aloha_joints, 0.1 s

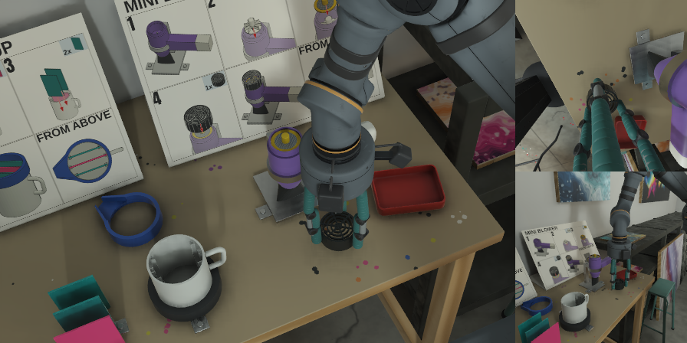R joints 23 -59 40 124 -5 19 -86, 451 115 45, -1 -1 -100, 90 44 -1, 57. Torso joints 800. Camera -66 371 938, 60 -16 -79, -38 -92 -9
[0.410, -1.034, 0.694, 2.172, -0.082, 0.333, -1.492, 0.44, 0.800]

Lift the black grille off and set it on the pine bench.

[0.422, -1.050, 0.766, 2.175, -0.054, 0.235, -1.439, 0.37, 0.800]
